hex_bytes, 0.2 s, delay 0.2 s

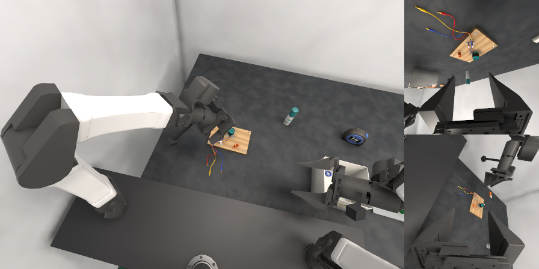R 252 501 152, -75 49 44, 8 -60 80, 75. L 43 570 345, 60 73 32, -47 0 88, 75. Camera 709, 0 87 50, 100 0 0

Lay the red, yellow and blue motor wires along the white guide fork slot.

done
